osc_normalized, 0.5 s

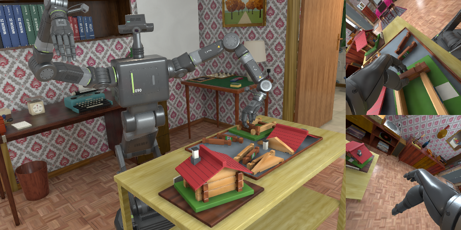R 432 -373 1338, 0 0 -100, 100 0 0, 96, tips 15 -12 123, 21 106 124, 4 106 125, -13 107 122, -28 104 102. L 334 483 867, -1 -3 -100, -26 96 -3, 13, tips 15 -31 124, 24 -59 126, 6 -60 125, -10 -42 56, -22 -41 51. Base. Camera 1613 -444 1445, -89 34 -31, 38 92 -7

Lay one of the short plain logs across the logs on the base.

[0.000, 0.000, 0.000, 0.000, 0.000, 0.000, -1.00, 0.000, 0.000, 0.000, 0.000, 0.000, 0.000, 0.000, 0.000, 0.000, 0.000, 0.000, 0.000, 0.000, 0.000, 0.000, -0.001, 0.002, -0.021, 0.000, 0.000, 0.000, 0.73, -0.012, 0.094, 0.028, 0.011, -0.060, 0.019, 0.005, -0.045, 0.020, 0.000, 0.000, 0.000, 0.000, 0.000, 0.000, 0.000, 0.000, 0.000]
